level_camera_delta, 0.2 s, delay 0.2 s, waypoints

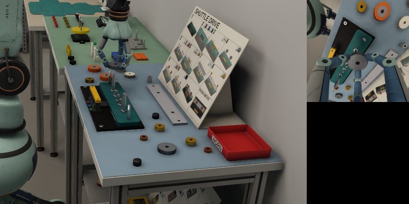R -83 522 1478, -1 100 1, 96 1 28, 43, tips 0 -29 146, 25 15 146, -26 15 146. Base. Camera 639, 3 40 91, 100 -8 0

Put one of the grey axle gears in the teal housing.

R496507491499500500486t500515494i481489491m520488491 B500500500
